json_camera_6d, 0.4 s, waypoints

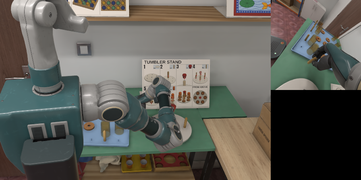R 7 138 1313, -7 85 52, -100 -9 1, 3, tips 15 37 124, 24 59 126, 6 51 124, -10 42 56, -22 42 51. Base. Camera 1867, 4 -83 -56
{"arm": {"position": [0.007, 0.138, 1.313], "rotation": [-0.058, 0.517, -0.854, -0.996, -0.091, 0.013], "gripper": 0.003, "thumb": [0.015, 0.037, 0.124], "index": [0.024, 0.059, 0.126], "middle": [0.006, 0.051, 0.124], "ring": [-0.010, 0.042, 0.056], "little": [-0.022, 0.042, 0.051]}, "base": [0.000, 0.000, 0.000]}

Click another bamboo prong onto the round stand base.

{"arm": {"position": [0.101, 0.100, 1.372], "rotation": [-0.413, 0.429, -0.803, -0.903, -0.310, 0.299], "gripper": 0.000, "thumb": [0.016, 0.048, 0.120], "index": [0.022, 0.049, 0.122], "middle": [0.006, 0.050, 0.124], "ring": [-0.011, 0.042, 0.057], "little": [-0.021, 0.041, 0.052]}, "base": [0.000, 0.000, 0.000]}
